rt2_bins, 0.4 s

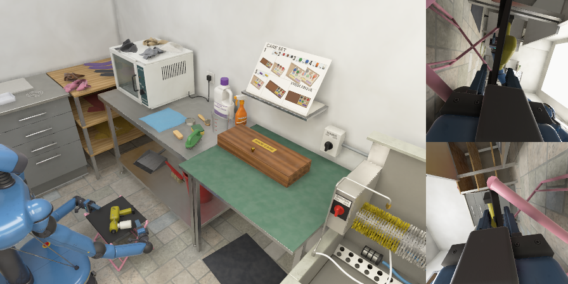R 602 -140 290, 30 95 0, 0 0 -100, 31. L 471 161 292, 32 -95 0, 0 0 100, 44. Base. Camera -51 -1548 1949, 59 59 -56, 71 -70 0

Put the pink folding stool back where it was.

0 128 128 129 128 128 128 255 128 128 128 128 128 128 239 128 128 128
